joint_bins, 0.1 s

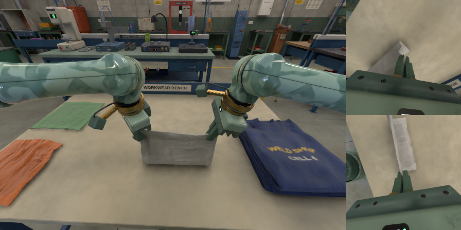R joints 110 42 -85 112 123 -95 11, 503 -113 993, 18 26 -95, 98 -3 17, 3. L joints 118 30 -95 106 126 -105 -128, 512 105 981, 18 1 -98, 82 56 15, 3. Torso joints 236. Base. Head 0 36. Camera 199 0 1286, 81 0 -58, 0 -100 0

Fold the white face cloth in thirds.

125 130 126 134 126 130 131 0 126 129 127 134 127 130 131 3 128 128 128 128 128 128
